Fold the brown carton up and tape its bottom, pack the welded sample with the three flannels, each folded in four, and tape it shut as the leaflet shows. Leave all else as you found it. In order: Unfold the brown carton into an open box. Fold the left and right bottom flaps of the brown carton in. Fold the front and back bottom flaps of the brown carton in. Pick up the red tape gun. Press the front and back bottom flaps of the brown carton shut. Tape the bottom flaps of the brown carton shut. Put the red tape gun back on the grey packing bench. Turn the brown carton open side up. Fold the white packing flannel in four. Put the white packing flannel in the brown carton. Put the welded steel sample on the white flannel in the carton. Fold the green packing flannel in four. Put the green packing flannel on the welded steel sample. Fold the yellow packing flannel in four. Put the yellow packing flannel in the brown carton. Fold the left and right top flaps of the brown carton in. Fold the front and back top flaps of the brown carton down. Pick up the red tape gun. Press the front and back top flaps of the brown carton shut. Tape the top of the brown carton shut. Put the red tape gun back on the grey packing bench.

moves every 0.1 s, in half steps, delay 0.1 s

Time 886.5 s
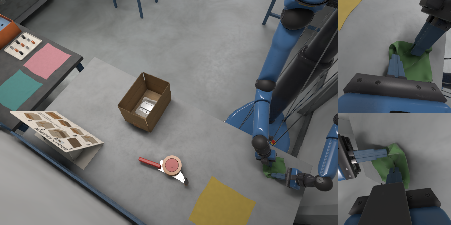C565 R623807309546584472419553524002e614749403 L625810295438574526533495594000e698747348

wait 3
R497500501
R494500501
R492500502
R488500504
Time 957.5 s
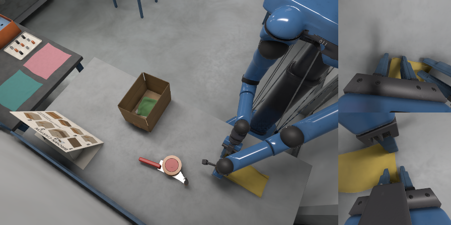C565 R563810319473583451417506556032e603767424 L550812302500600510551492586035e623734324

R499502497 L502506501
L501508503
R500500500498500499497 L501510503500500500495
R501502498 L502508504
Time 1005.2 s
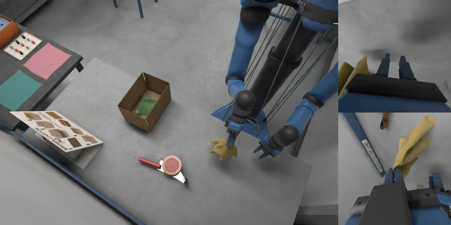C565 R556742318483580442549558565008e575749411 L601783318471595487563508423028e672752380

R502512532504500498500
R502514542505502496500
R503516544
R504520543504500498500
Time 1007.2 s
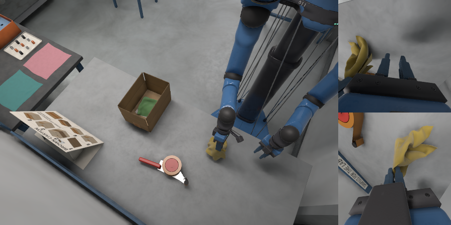C565 R549777323496592461553535577008e573750417 L601784318471595487563509423028e672752379

R484534476508498495500
R485534474508498495500
R485532474507498497500
R485532474507498497500
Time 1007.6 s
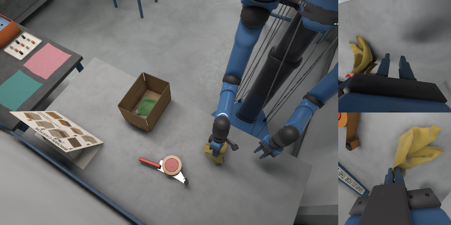C565 R545785317500594466553529580008e570748410 L601784318471595487563509423028e672752379

R485534474507500497500
R484532473505500496500
R484532476506498494500
R484532476508498495500
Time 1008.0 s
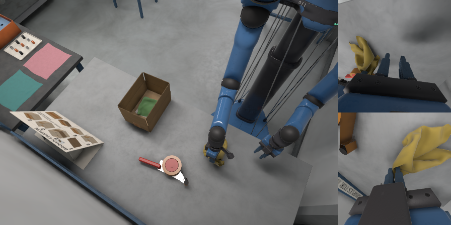C565 R543791312502596471553524581008e567746403 L601784318471595487563509423028e672752379

R485532474507498497500
R484532473507498497500
R484532473508498495500
R486528477507498497500
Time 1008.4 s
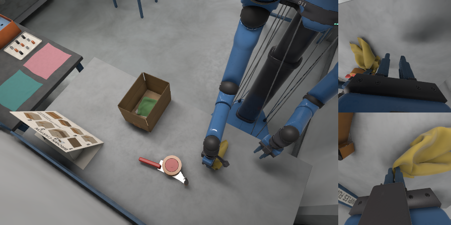C565 R539799306506597476553517583008e563741394 L601784318471595487563509423028e672752379

R488522481504500498500
R492516486504500498500
R495512490
hold
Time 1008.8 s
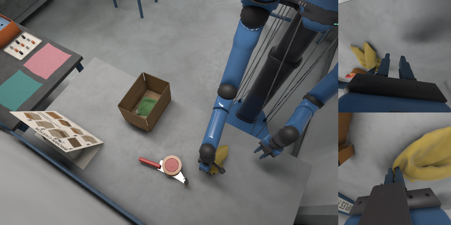C565 R536806301509598481553511584008e559735385 L601784318471595487563509423028e672752379

R498500499500500500500
hold
hold
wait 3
R503500499
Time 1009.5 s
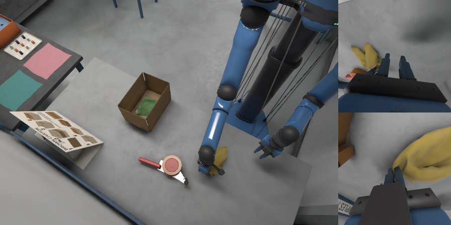C565 R535806300509598482553511584008e559734384 L601784318471595487563509423028e672752379

hold
hold
hold
R500500500500500500522 L499500502502496501500
L496502502502490501500
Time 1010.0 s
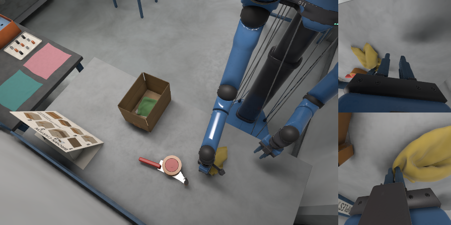C565 R536806300509598482553511584008e559734384 L601784318471595487563509423028e672752379

L493502503504482500500
R500498500 L491502504506476501500
R500494500 L488504504508472503500
R499490502 L487504506508470503503
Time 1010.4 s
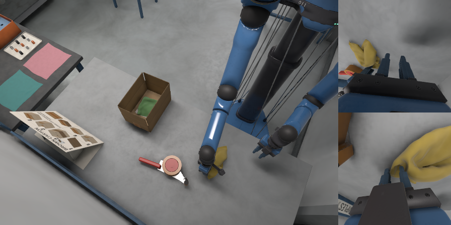C565 R536806300509598482553511584030e559734384 L599784318472595486572511432028e671752379

R499486502 L489504507508468503500
R499478502 L489504507508468503500
R499466502 L487504506508468503500
R495458504 L487504506508468503500
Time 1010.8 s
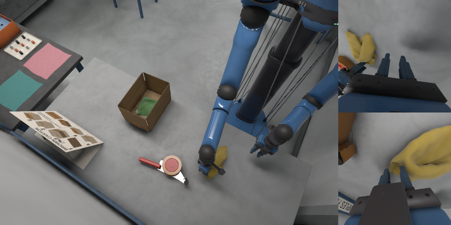C565 R535803300509598482553511584030e559735385 L597785320474595485586517452028e670752378

R491456518501500498500 L487504506508468503500
R488460535499500497500 L487504506508468503500
R486474550499498497500 L489504507508468503500
R483484558500498496500 L488504509508468503500
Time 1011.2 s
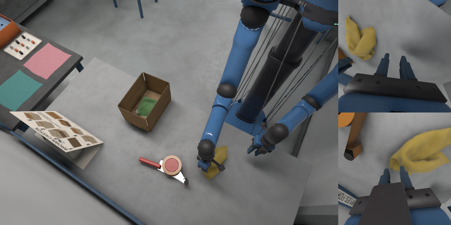C565 R534794304510598481553511584030e559737389 L594786321476596485595520477031e669752377

R482488559500500496500 L486504508508468503500
R482490559499500497500 L487504506508468503500
R484492560499500497500 L490504505508468503500
R485492562500500496500 L489504507508468503500
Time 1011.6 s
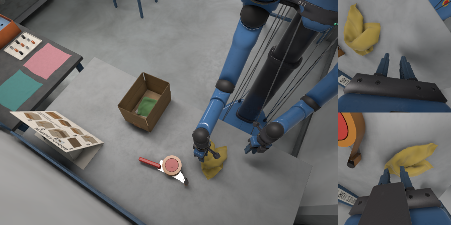C565 R530791317513597481553510584030e559742399 L591787322478596485597523503031e667752376

R490496562500500496500 L487504506508468503500
R494500562500500496500 L487504506508468503500
R499504563 L487506506508468503500
R502506562499500497500 L486504508507468504500
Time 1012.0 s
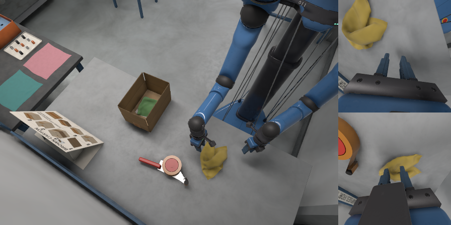C565 R527790329515597480553509584030e561746408 L588788323480597485594524525031e665751375

R503508563500500496500 L486504508507468504500
R504510561500500496500 L486506508508468503500
R504510554499498497500 L484506507510468504500
R504508547499498497500 L484508507510468504500
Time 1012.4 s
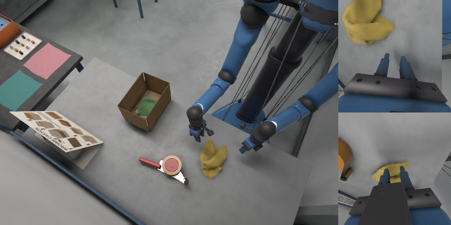C565 R528791343518596480553508584030e566750418 L585790325481597486584524549031e662751374

R503506537 L481508507508468503500
R501504524501500498500 L481508507508468503500
R502502513 L481508507508468503500
L479508508508468503500
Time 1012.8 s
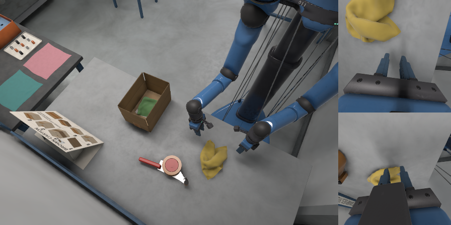C565 R528793353520596479552507585030e569751424 L581791327482598488568521570031e659751372

L479508508508468503500
L479510508508468503500
L479510508508468503500
L479510508508468503500
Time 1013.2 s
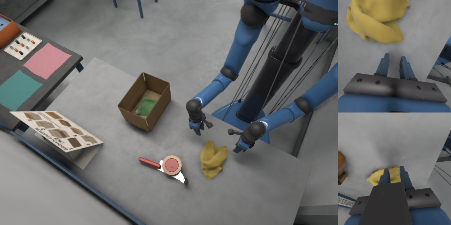C565 R528793354520596480553507585030e569751424 L576794329483598490545517588031e656750371

L479510508508468503500
L479508508508468503500
L479508508508468503500
L479510508508468505500
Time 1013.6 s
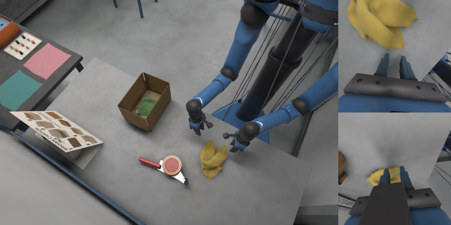C565 R528793354520596480553507585030e569751424 L571796330484598491524512596031e652749370

L479510508508468505500
L480512509508470503500
L480520509504478500500
L480530509502488501500
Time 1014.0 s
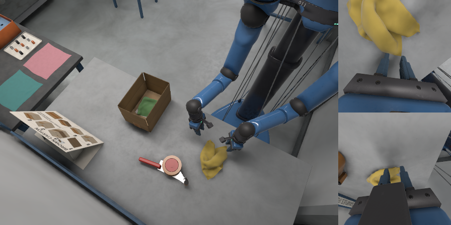C565 R528793354520596480553507585030e569751424 L566799332483598494496506600031e649748369

L486528508502496501500
L494522506
L498512503
hold
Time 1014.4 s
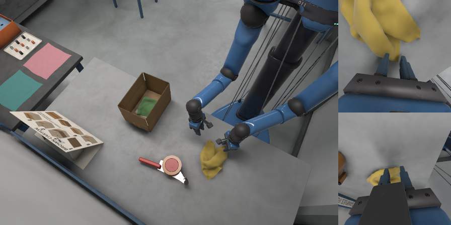C565 R528793354520596480553507585030e569751424 L563804334484598494491504599031e646748368

hold
L500504500
L499512502
L498518503
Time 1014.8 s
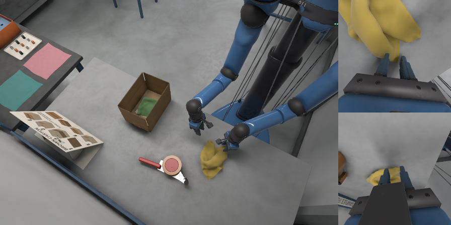C565 R528793354520596480553507585030e569751424 L563806334483598494491504600031e646748368

L499522506
L500520504
L501514503
L499508502
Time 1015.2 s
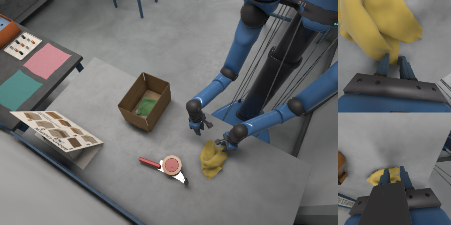C565 R528793354520596480553507585030e569751424 L563811335483598494491504600031e646748369

L499502502
hold
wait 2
L500502500
hold
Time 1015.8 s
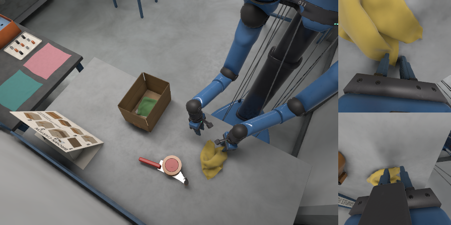C565 R528793354520596480553507585030e569751424 L562811335483598494491504600031e646748369

L500502500
L500504500500500500495
L499504497
L499506494500500500490
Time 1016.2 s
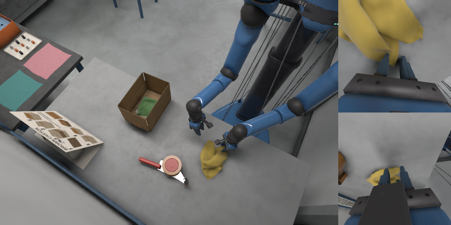C565 R528793354520596480553507585030e569751424 L562812335483598494491504600031e646748369

L500504493497498501500
L501504491497498501491
L501504494498500499500
L501504494498500499494
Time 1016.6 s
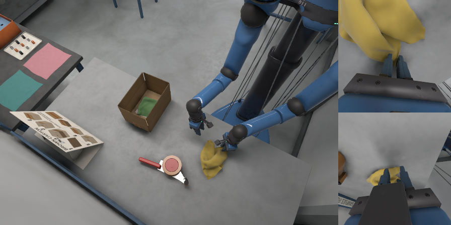C565 R528793354520596480553507585030e569751424 L562812334483598493490505599017e646748368

L501504494
L500504496497500501495
L502504497497500501495
L501504498500500500500
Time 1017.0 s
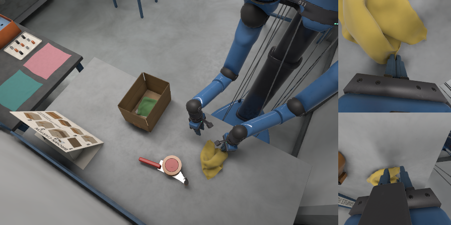C565 R528793354520596480553507585030e569751424 L562812333483598492491506599005e646748368

hold
hold
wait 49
R502500497 L503500499
R505502496 L504494498
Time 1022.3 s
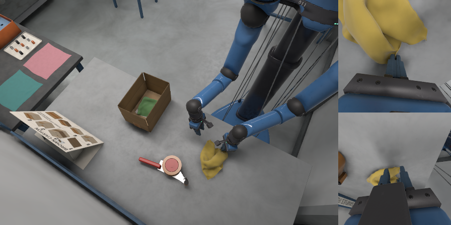C565 R528793354520596480553507585030e569751424 L562812333483598492491507599004e646748368

R510502495 L507486497500502500500
R514504492 L510478495500506500500
R518506490 L521482492503512499495
R518508490502500501500 L530490490506520499500
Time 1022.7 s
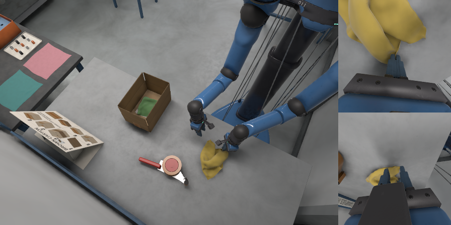C565 R530793353520596480553507585030e570751424 L563810332483598492492507599002e647748368

R518508490 L532492489504524500500
R518510490503500499500 L533492488504524500500
R518512490504500500500 L533494488506522499500
R518510490 L532496487506522499500
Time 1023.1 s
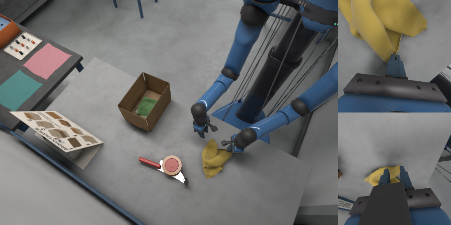C565 R534796350520596482552505585030e571751424 L571807330482598498510503599002e652749368

R518510490503498502500 L533498485503524499500
R518510490 L533498485503522499500
R518510490503500499500 L532500482501522498500
R518510490504500500500 L532502480500522500500
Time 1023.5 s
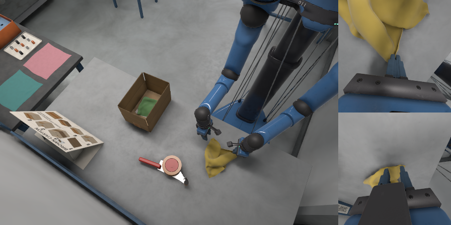C565 R538798348519597484552504585030e571751423 L578806326483598505527500596002e655750368

R516510489 L530504481500520500500
R515510491502498501500 L530504481500520500500
R515508491504500500500 L528502482500520500500
R514508492 L523502486500516500500
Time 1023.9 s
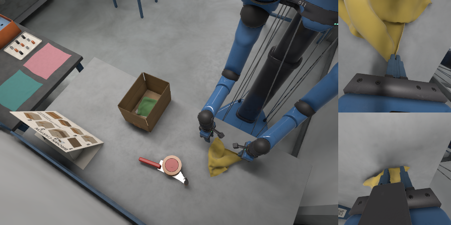C565 R542801345518597487551502586030e571751422 L585807322484598507542500591002e657750368

R510506495502500501500 L518502490500512500500
R507504497 L514502492498508499500
L508500495498504499500
R502500501
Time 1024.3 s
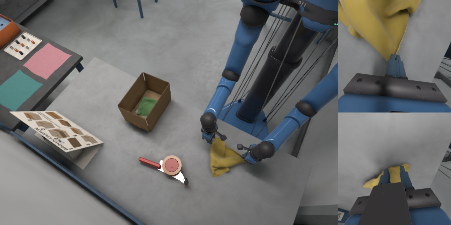C565 R545802344518598489552500586030e571751421 L589807319485598509551500586002e658750367

hold
hold
hold
hold
R503502502
